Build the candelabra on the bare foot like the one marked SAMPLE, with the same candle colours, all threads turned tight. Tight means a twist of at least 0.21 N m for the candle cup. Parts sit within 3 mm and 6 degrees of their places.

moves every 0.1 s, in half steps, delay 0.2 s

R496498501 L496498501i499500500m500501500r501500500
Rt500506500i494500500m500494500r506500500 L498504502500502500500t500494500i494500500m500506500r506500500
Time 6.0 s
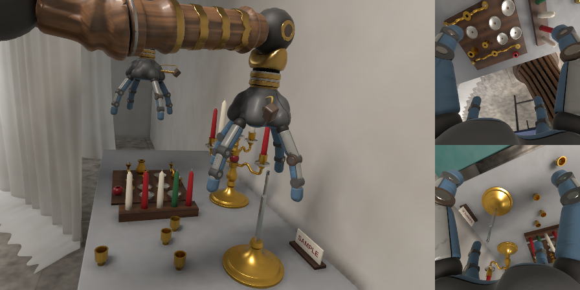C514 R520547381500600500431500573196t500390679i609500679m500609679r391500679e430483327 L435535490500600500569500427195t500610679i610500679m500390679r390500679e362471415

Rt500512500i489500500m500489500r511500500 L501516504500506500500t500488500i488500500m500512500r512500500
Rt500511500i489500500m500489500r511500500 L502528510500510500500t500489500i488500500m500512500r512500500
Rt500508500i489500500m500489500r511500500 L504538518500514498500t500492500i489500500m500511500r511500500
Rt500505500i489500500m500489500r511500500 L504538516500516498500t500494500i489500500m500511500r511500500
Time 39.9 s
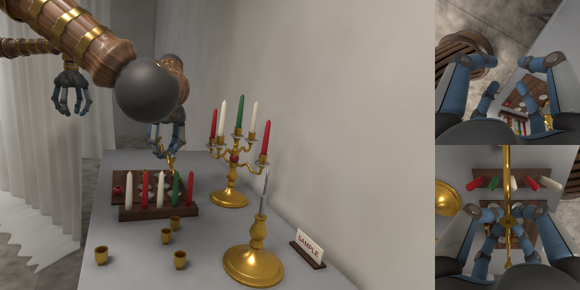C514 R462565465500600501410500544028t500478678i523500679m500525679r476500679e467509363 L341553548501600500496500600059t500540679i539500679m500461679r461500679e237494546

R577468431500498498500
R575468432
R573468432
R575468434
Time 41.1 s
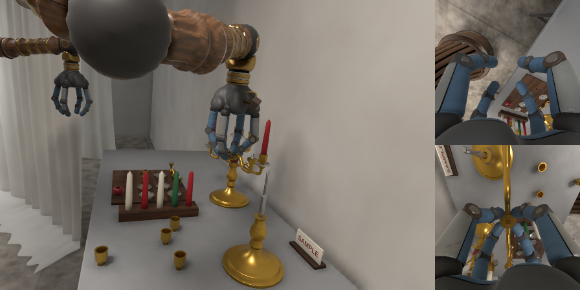C514 R512547420500600500410500543028t500478678i524500679m500525679r476500679e467490327 L341553548500600500496500600059t500540679i539500679m500461679r461500679e237493546

R569476435500498498500
R564484438e503472485
R545500455i473501484m499473484r526500485
R524512472
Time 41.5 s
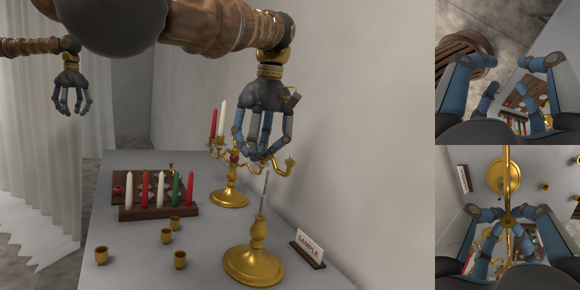C514 R529542405500600501409500542028t500478678i524500679m500525679r476500679e467484321 L341553548500600500496500600059t500540679i539500679m500461679r461500679e237493546

R510510490
R502500498
hold
hold
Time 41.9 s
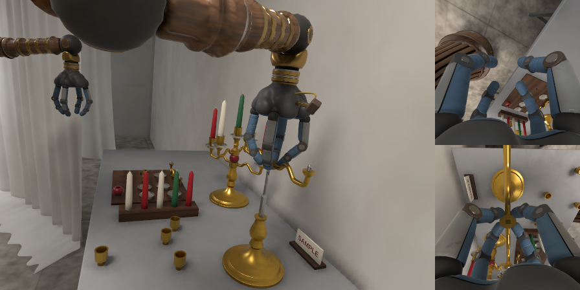C514 R534544399500600500409500542028t500478678i523500679m500525679r476500679e466483320 L341553547500600500496500600059t500540679i539500679m500461679r461500679e237493546

hold
hold
R494496501
hold
hold
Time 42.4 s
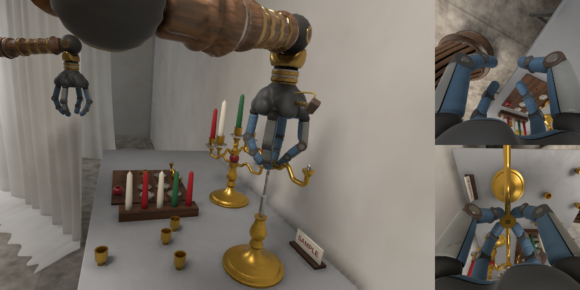C514 R534544399501600500409501542028t500478678i523500679m500525679r476500679e466483320 L341553548500600500496500600059t500540679i539500679m500461679r461500679e237493546

hold
R496504501498500502500
R496514501499498504500
R498518502
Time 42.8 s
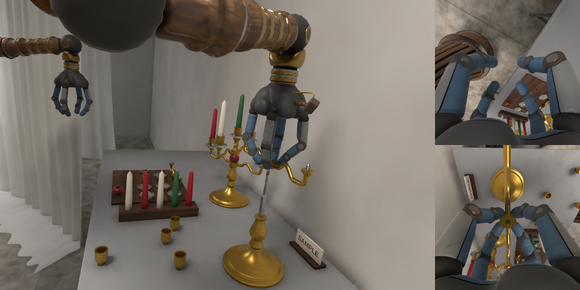C514 R534544400501600500409501542028t500478678i523500679m500525679r476500679e466483320 L341553548500600500496500600059t500540679i539500679m500461679r461500679e237493546

R498514500
hold
R496498499
hold
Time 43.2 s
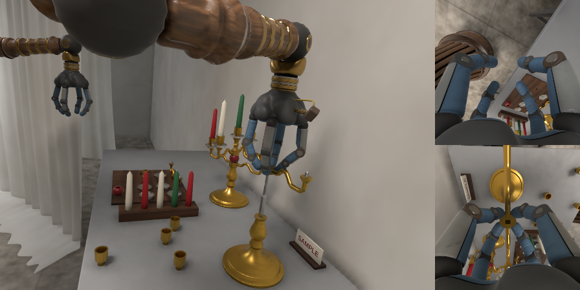C514 R534548400498600500409499542028t500478678i523500679m500525679r476500679e467485321 L341553548500600500496500600059t500540679i539500679m500461679r461500679e237493546

hold
R498510500
R498526500
R498540498t500516491m500473483
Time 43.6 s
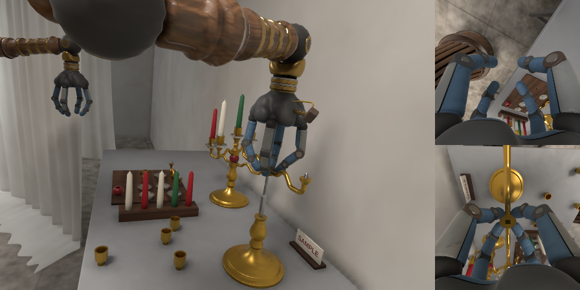C514 R534548400499600500409499542028t500478678i523500679m500525679r476500679e466485321 L341553548500600500496500600059t500540679i539500679m500461679r461500679e237493546

R498546498
R496544499
R498536498e497512507
R498524500e501504506
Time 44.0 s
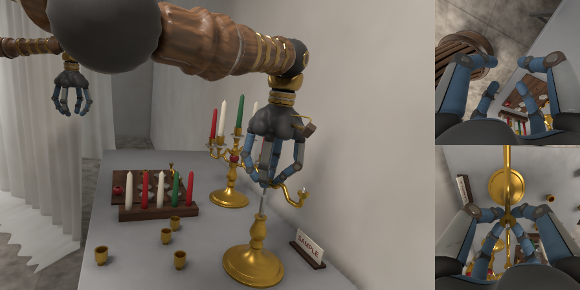C514 R534557400498600500409499542028t500477678i523500679m500525678r476500679e465489322 L341553548500600500496500600059t500540679i539500679m500461679r461500679e237493546

R496516501
hold
R496500499
hold
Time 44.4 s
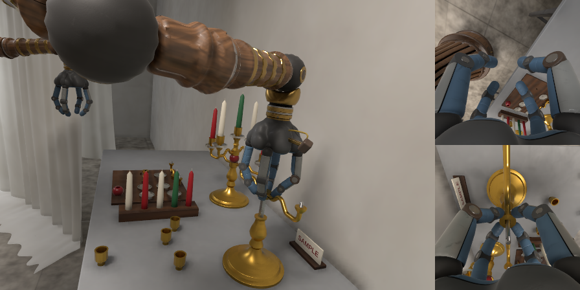C514 R534564400499600500409499542028t500477679i523500679m500524678r476500679e464492323 L341553548500600500496500600059t500540679i539500679m500461679r461500679e237493546

hold
R498502498500504500500
R498510498500506500500
R496510499500510500500
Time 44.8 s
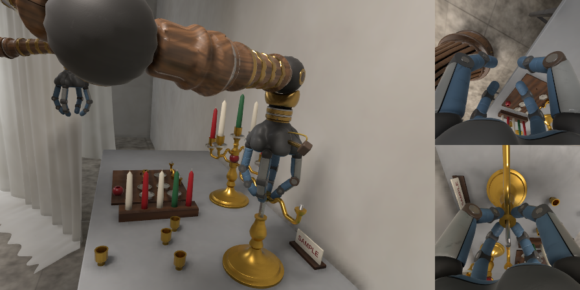C514 R534565400499600500409499542028t500477679i523500679m500524678r476500679e464492323 L341553548500600500496500600059t500540679i539500679m500461679r461500679e237493546

R496508499500516500500i474502485
R496506499500516500500
R496506499500512500500
hold
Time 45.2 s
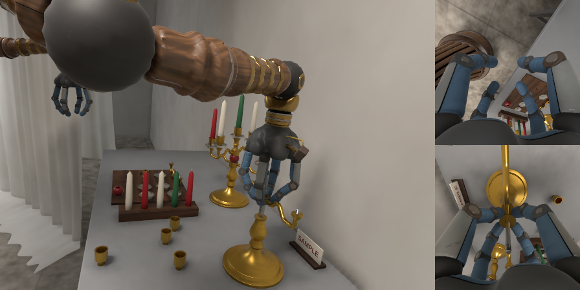C514 R534568400499600500413499549028t500477678i523500679m500524678r476500679e463494323 L341553548500600500496500600059t500540679i539500679m500461679r461500679e237493546

hold
R496504499500502500500
hold
R496502499
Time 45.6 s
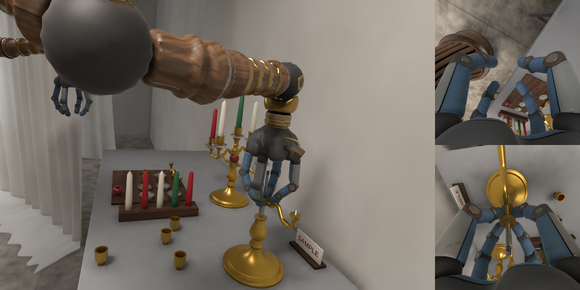C514 R534568400499600500415499553028t500477678i523499679m501524678r476501679e463495324 L341553548500600500496500600059t500540679i539500679m500461679r461500679e237493546

Ri474504485m498474484r525498486
R496506499500494502500
R496510499500486502500
R496512499500482500500
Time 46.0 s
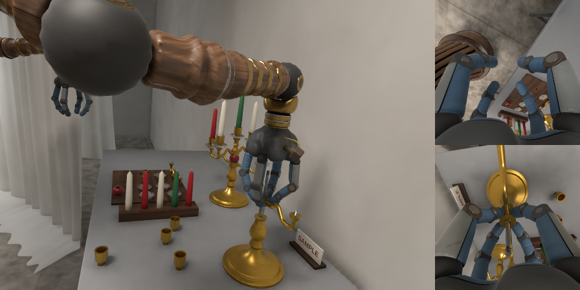C514 R534568400499600500415500553028t500477678i523499679m501524678r476501679e463495323 L341553548500600500496500600059t500540679i539500679m500461679r461500679e237493546

R496510499500480500500
R496508499500480500500
R496508501500480500500
R496508501500482500500
